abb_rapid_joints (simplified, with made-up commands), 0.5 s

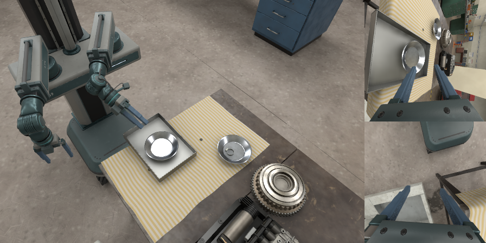R joints 20 2 5 0 -90 0, 432 -309 776, 0 1 -100, 34 94 0, 80. L joints -33 3 6 -52 -61 -21, 581 26 887, 78 32 -53, 49 20 85, 48. Torso joints 526. Camera 1132 -227 1673, -46 39 -79, 63 77 1
T_ROB_R: MoveAbsJ [20.1,2.4,4.9,0.3,-90.3,-0.3], v10, fine, tool0;
T_ROB_R: g_MoveTo 80.0;
T_ROB_L: MoveAbsJ [-32.6,3.0,5.6,-52.3,-60.7,-20.5], v10, fine, tool0;
T_ROB_L: g_MoveTo 48.3;
Set_torso [525.6];

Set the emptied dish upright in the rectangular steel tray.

Stop;
